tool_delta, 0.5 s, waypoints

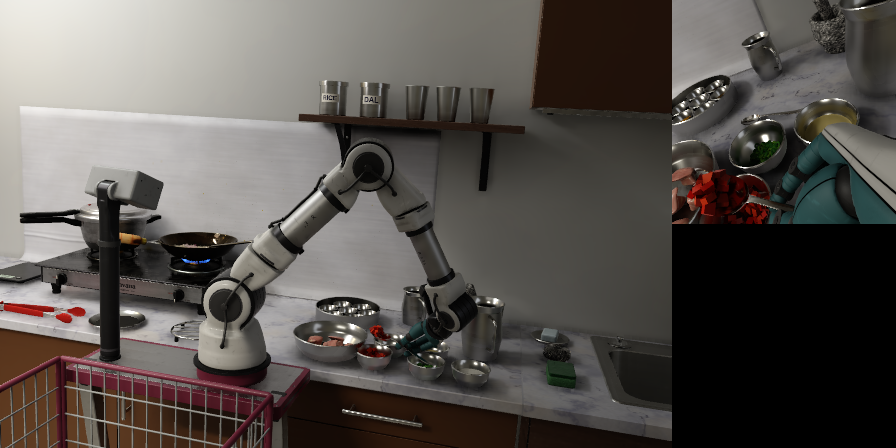R 189 564 1491, -73 62 28, 52 25 81, 0, tips 16 43 122, 22 56 126, 5 33 90, -10 42 110. Camera 641, 1 17 98, 100 -5 0

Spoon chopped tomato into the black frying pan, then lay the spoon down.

R513501495t497506498i500496499m501501503r500497499
